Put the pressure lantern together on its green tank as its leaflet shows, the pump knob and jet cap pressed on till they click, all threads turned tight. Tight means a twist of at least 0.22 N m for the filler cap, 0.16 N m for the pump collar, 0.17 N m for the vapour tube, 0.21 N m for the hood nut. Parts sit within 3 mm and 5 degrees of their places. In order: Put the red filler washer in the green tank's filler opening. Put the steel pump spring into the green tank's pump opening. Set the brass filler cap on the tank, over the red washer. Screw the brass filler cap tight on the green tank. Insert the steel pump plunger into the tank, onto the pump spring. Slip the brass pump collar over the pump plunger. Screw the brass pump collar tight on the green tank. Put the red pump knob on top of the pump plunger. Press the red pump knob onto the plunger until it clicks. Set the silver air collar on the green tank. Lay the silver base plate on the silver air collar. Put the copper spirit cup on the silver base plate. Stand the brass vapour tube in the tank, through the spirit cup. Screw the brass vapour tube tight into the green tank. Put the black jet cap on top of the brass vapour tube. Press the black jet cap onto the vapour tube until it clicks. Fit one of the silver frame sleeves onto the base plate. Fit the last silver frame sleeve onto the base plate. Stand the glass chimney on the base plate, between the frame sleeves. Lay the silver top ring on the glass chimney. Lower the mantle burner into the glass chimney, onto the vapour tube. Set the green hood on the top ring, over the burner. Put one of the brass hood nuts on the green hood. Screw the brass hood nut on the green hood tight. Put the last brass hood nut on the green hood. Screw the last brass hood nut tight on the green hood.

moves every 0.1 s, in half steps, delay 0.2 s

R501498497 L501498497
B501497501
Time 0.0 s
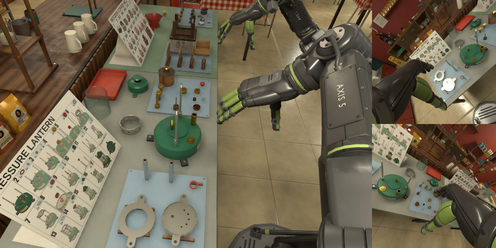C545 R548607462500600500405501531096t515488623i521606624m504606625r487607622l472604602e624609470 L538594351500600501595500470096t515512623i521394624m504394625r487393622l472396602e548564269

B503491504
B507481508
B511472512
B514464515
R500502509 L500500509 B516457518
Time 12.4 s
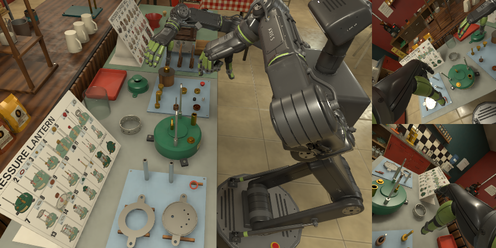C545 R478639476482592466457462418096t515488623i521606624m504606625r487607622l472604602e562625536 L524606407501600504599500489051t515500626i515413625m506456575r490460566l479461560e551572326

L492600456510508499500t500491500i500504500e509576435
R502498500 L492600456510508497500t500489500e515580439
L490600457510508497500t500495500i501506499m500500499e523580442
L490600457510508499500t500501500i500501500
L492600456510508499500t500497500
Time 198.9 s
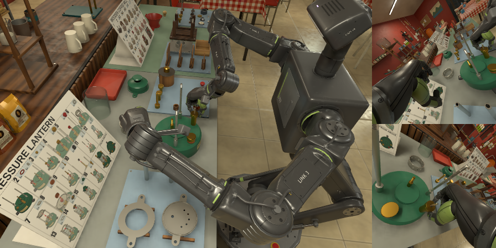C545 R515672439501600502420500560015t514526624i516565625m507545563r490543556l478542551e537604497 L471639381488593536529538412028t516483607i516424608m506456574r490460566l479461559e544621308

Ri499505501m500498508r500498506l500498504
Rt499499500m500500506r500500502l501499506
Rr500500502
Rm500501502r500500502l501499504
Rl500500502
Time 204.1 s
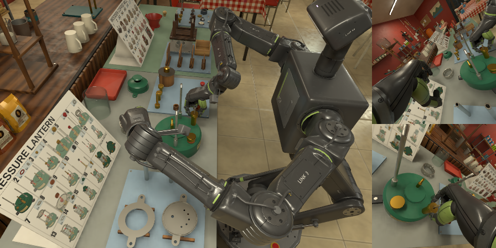C545 R514671437499600500407500537013t508527624i518564625m507545563r489543556l478542551e539604502 L471639381488593536529538412028t516483607i516424608m506456574r490460566l479461559e544621307

Rt518534487
hold
hold
Rt510520495i501482494
Rt500502500i500498500
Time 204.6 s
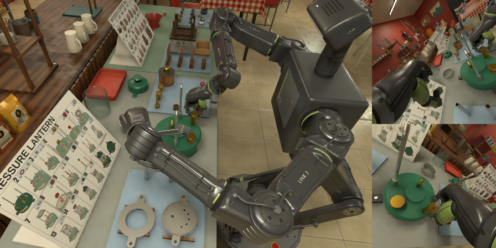C545 R514671437499600500406500535013t511526624i517564625m507545563r489543556l478542551e539604503 L471639381488593536529538412028t516483607i516424608m506456574r490460566l479461559e544621307

Rt499498500i501502500
Rt500497500i501504500
Rt502492500i500509500m500499502r500499502l500499501
Rt504491500i498511500m500499506r501497503l501498503
Rt504495500i498507500r500498506l501498506
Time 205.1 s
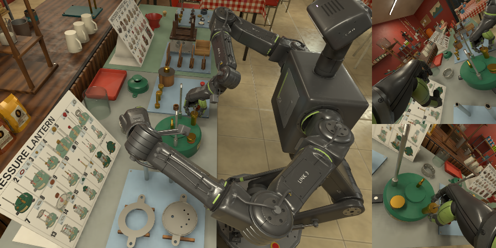C545 R514671437499600500407500535018t510523624i518567626m507545563r489543556l478542551e539604503 L471639381488593536529538412028t516483607i516424608m506456574r490460566l479461559e544621307

Rr500500504l500500504
Rt502501500i499500500m499500503r500500503l500500502
Rt501501500m499500504r500500502l500500502
R502482500m499500505r500500502
R502448502m500500506r500500502
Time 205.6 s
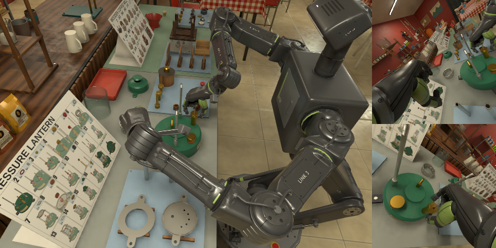C545 R514671437499600500407500536029t515517624i516576626m506544569r490541562l478540556e539604503 L471639381488593536529538412028t516483607i516424608m506456574r490460566l479461559e544621307

R513424511r500500502l501500501
R538426527500498500500m500500501e531456532
R556444549m500500499r500500501e540464551
R562466571500498500500l500499501
R554484590500496500500
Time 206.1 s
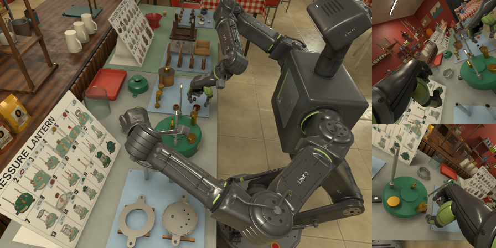C545 R519656441499600500406499535028t515517624i515576626m506544575r490541565l479540559e543597507 L471639381488593536529538412028t516483607i516424608m506456574r490460566l479461559e544621307

R535494601500496498500
R521496607502496498500
R513498607502494500500
R507498608500494500500e624544590
R503498608500496498500e627550574
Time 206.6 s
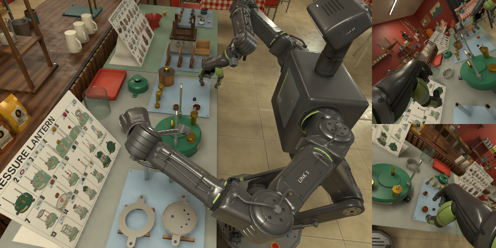C545 R529653467499600500405500532028t515517624i515576626m506544574r490540566l478539559e563599532 L471639382488593536529538412028t516483607i516424608m506456574r490460566l479461559e544621307

R501498606500496500500e623556556
R499498608502496500500
R499502608502496500500
R499510604500494500500
R498522600
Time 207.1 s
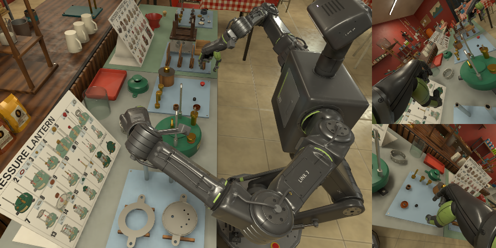C545 R529653497500600499404500527028t515517624i515576626m506544574r490540566l478539559e596614550 L471639382488593536529538412028t516483607i516424608m506456574r490460566l479461559e544621308

R500540594502496502500
R501560580502496502500
R501578562
R500588542502498500500
R500588522
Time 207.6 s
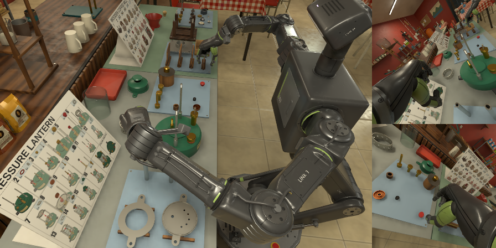C545 R529665522500600499403500523028t515517624i515576626m506544574r490540566l478539559e619625552 L471639382488593536529538412028t516483607i516424608m506456574r490460566l479461559e544621308

R501578508
R502564502
R502548498
R502532498
R502518498
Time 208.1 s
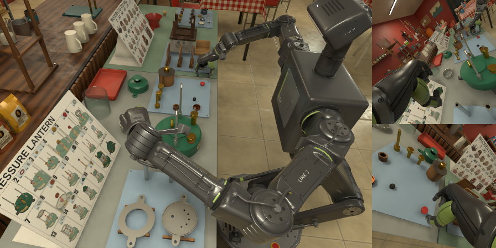C545 R529687527501600500403501522028t515517624i515576626m506544574r490540566l478539559e623626551 L471639382488593536529537412028t516483607i516424608m506456574r490460566l479461559e544621308

hold
hold
R500498500
hold
hold
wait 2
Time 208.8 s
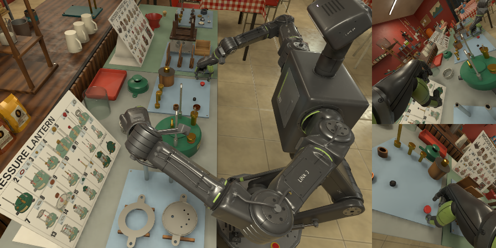C545 R529691527500600500403500523028t515517624i515576626m506544574r490540566l478539559e621626551 L471639382488593536529538412028t516483607i516424608m506456574r490460566l479461559e544621308

hold
R502496496
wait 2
R502498498
hold
Rt500504500i499497500
R502502500t500507500i500492499m500500499
R502506502498500500500t500503500i500497500m500499500e504506498
R502508502m500500501e504506500
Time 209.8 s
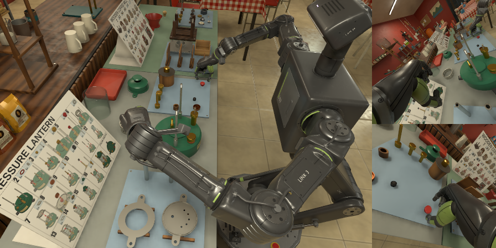C545 R529691527500600500403500523027t515518624i515576626m506544574r490540566l478539559e621626551 L471639382488593536529538412028t516483607i516424608m506456574r490460566l479461559e544621308

R502506502m500500501e502504500
R502508500
R502508498
R502508498
R502508500
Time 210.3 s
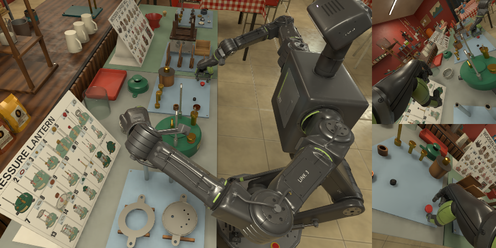C545 R529693527500600499403500523022t515521624i515573626m506543575r490540566l478539559e621627551 L471639382488593536529538412028t516483607i516424608m506456574r490460566l479461559e544621308

R502508500
R502508498
R502508498
R502506500
R502506500
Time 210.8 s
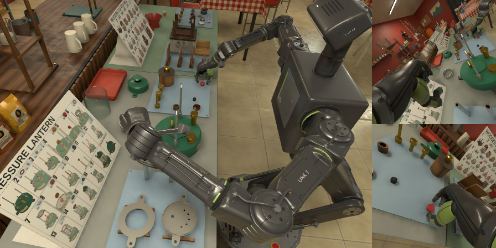C545 R529696527500600499403501522022t515521624i515573626m506543575r490540566l478539559e620627551 L471639382488593536529538412028t516483607i516424608m506456574r490460566l479461559e544621308

R502508500
R502506500
R502504498
R502504498
R502498500
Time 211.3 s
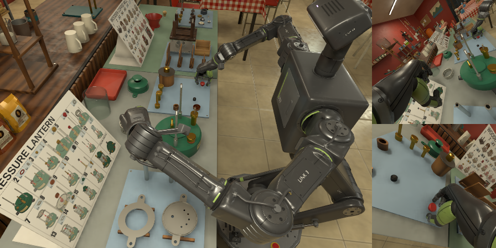C545 R529698527500600499403500523022t515521624i515573626m506543575r490540566l478539559e620627551 L471639382488593536529538412028t516483607i516424608m506456574r490460566l479461559e544621308

Ri500501500
hold
R502498498
hold
hold
R502492498500498502500t500507500i500493500
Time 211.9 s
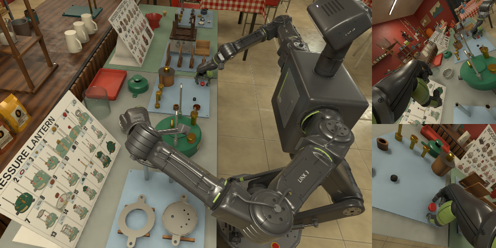C545 R529698527500600499403500523022t515521624i515573626m506543575r490540566l478539559e620627551 L471639382488593536529538412028t516483607i516424608m506456574r490460566l479461559e544621308

R502488498t500512500i500488500
R502490498t500511500i500488500
R502494500502500500500t500502500i500496499m500500499
Rt501505498i501493497m500500497r500500498l501500498
R502498498t501509497i502490497r500500497
Rt501511497i501492498m500500497l501500497
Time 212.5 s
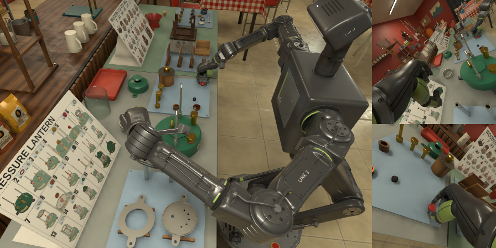C545 R529697527500600500402500522011t515528625i515565626m506543574r490540566l478539559e621627551 L471639382488593536529538412028t516483607i516424608m506456574r490460566l479461559e544621308

Rt501512497i501490497m500500497r500500497
Rm500500497r500500497l501500497
Rm500500497
Rm500500497r500500497l500500498
Rt501512497i502489497m500500497l500500498
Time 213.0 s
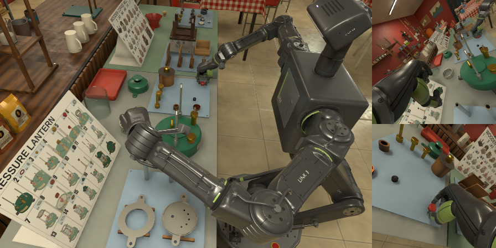C545 R529697527500600500402500522010t515528624i515564625m506544570r490540561l479539556e620627551 L471639382488593536529538412028t516483607i516424608m506456574r490460566l479461559e544621308

R502496500m500500497r500501497l500501498
R502490500
R502482500m500501497l500501499
R502474498
R502470496r499501499l500501499
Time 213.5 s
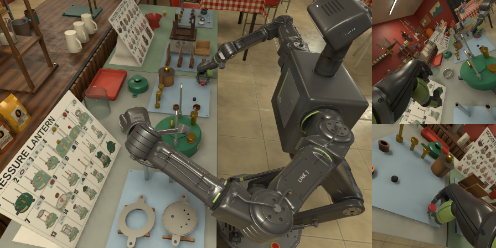C545 R529697527500600500402500522010t515529624i516564625m506544565r490541558l479540553e621627551 L471639382488593536529538412028t516483607i516424608m506456574r490460566l479461559e544621308

R499466488500498500500
R496462474
R494458456500496500500r500502499l500501499
R493454440500494500500
R490458427500492500500
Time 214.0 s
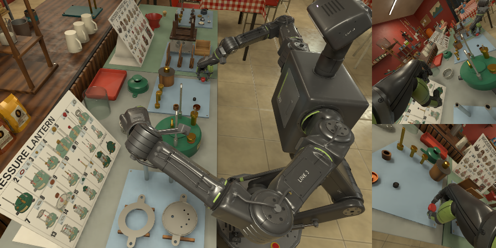C545 R529689525500600500402500521011t515529624i516564625m506545563r490542556l478541551e621627551 L471639382488593536529538412028t516483607i516424608m506456574r490460566l479461559e544621308

R489462421500492500500
R489464419500492500500
R489464419500492500500
R489466419500492498500
R489466419500492498500e417466487
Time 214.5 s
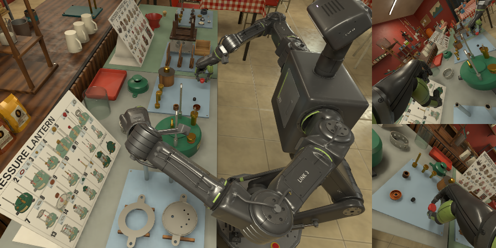C545 R525677505499600500401499514011t515529624i516564625m506545563r490543556l478542550e608623552 L471639382488593536529537412028t516483607i516424608m506456574r490460566l479461559e544621308

R489464419498492500500e418458479
R489464419500490500500e418462475
R489464419500490500500e417468469
R489466419498492500500e418464459
R489464421498492500500e424460452
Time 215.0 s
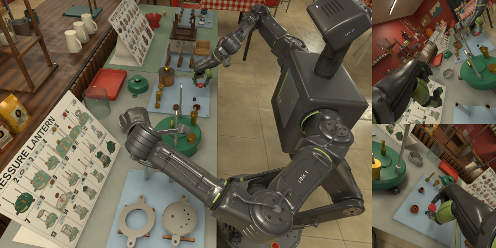C545 R522668482500600500400500506011t515529624i516564625m506545563r490543556l478542550e585614548 L471639382488593536529537412028t516483607i516424608m506456574r490460566l479461559e544621308

R489464421500492500500
R487464419500492502500
R489466419500492500500
R489466421500492500500
R490468425498492500500e453466438
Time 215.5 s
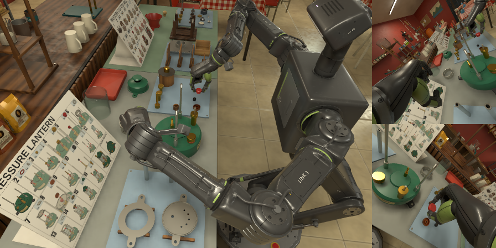C545 R518660462500600500400500499011t515529624i516564625m506545563r490543556l478542550e564604534 L471639382488593536529538412028t516483607i516424608m506456574r490460566l479461559e544621308

R490476435498492502500
R493488446500494502500
R497506462500496500500
R498520476
R499522490
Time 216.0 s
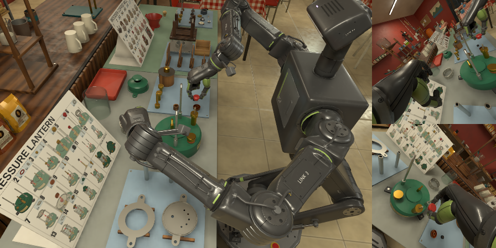C545 R514652440499600500400499492011t515529624i516564625m506545563r490543556l478542550e551596519 L471639381488593536529538412028t516483607i516424608m506456574r490460566l479461559e544621307

R502518498
R502510502
hold
hold
R502498502
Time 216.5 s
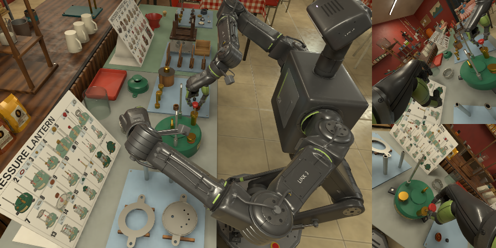C545 R514657437500600500400500491011t515529624i516564625m506545563r490543556l478542550e547599515 L471639381488593536529538412028t516483607i516424608m506456574r490460566l479461559e544621307

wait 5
R502498506
hold
hold
hold
R504498502
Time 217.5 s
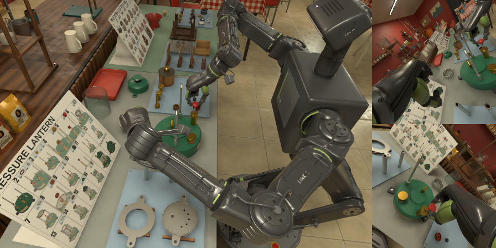C545 R514657437500600500400500491011t515529624i516564625m506545563r490543556l478542550e548599516 L471639381488593536529538412028t516483607i516424608m506456574r490460566l479461559e544621307

hold
R502498504498500498500
hold
R502498502500500500500
hold
Ri501490498
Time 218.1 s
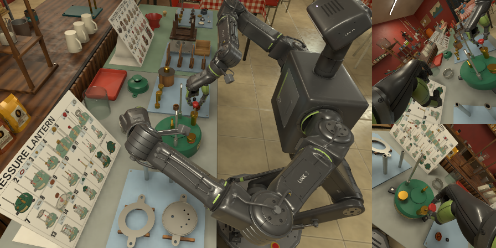C545 R514657437501600499400500491011t515529624i516564625m506545563r490543556l478542550e548599517 L471639381488593536529538412028t516483607i516424608m506456574r490460566l479461559e544621307

hold
hold
hold
hold
R504502502
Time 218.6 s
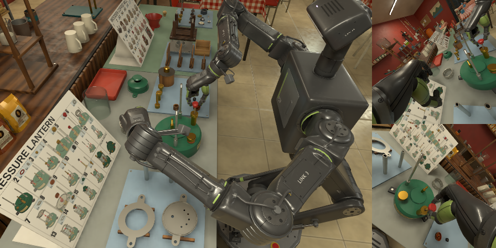C545 R514657437500600499400500491010t515529624i515565626m506545563r490543556l478542550e548599516 L471639381488593536529538412028t516483607i516424608m506456574r490460566l479461559e544621307

R504504502
R502504502
R502504502
R502504502
R502504502
hold
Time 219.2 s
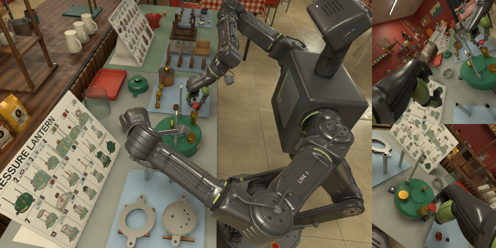C545 R514659437500600499400500491010t515529624i515565626m506545563r490543556l478542550e548600516 L471639381488593536529538412028t516483607i516424608m506456574r490460566l479461559e544621307

R502504500
R502504500
R502504502
R502504502
hold
